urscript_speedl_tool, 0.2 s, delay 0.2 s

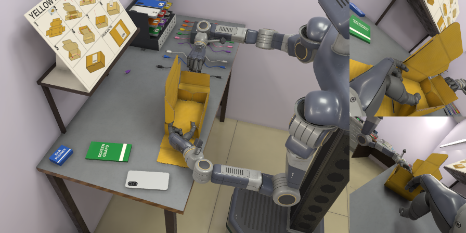R 89 933 1145, -12 87 -48, -21 -50 -84, 50, tips 15 15 124, 24 79 125, 6 80 125, -9 40 66, -21 39 60. L 13 942 850, 20 8 98, 98 1 -20, 46, tips 23 -5 123, 18 -89 126, 6 -44 73, -10 -41 65, -21 -40 58. Base. Camera 1005, -1 73 69, 100 2 0

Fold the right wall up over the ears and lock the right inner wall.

speedl(in_tool([-0.002, 0.081, 0.007, 0.00, 0.00, 0.00]), a=5) # right
rq_move(126) # right
set_thumb([-0.002, -0.037, 0.005]) # right
set_index([0.001, 0.018, 0.002]) # right
set_middle([0.000, 0.014, 0.002]) # right
set_ring([0.000, 0.000, 0.009]) # right
set_little([0.000, 0.000, 0.010]) # right
speedl(in_tool([0.000, 0.000, 0.000, 0.00, 0.00, 0.00]), a=5) # left
rq_move(170) # left
set_thumb([0.000, -0.012, -0.001]) # left
set_index([0.001, 0.012, 0.001]) # left
set_middle([0.002, 0.000, -0.006]) # left
set_ring([0.000, 0.000, -0.006]) # left
set_little([0.003, -0.003, -0.006]) # left
set_base([0.000, 0.000, 0.00])
